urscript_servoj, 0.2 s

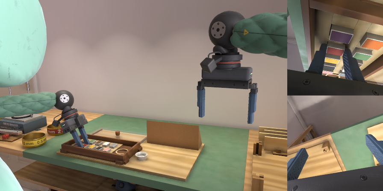R joints 118 46 -90 118 -64 99 -107, 604 -146 266, 0 0 -100, 0 100 0, 110. L joints 110 79 -108 110 115 -74 -55, 670 460 43, 6 -43 -90, 99 14 0, 31. Torso joints 449. Camera 6 -296 437, 82 54 -19, 55 -84 -3
servoj([2.0583, 0.8110, -1.5665, 2.0539, -1.1089, 1.7243, -1.8617]) # right
rq_move(0) # right
servoj([1.9205, 1.3862, -1.8902, 1.9230, 2.0002, -1.2920, -0.9608]) # left
rq_move(183) # left
set_torso([0.449])

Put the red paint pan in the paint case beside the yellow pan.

servoj([1.9192, 1.3857, -1.8906, 1.9218, 2.0010, -1.2912, -0.9620]) # left
rq_move(148) # left
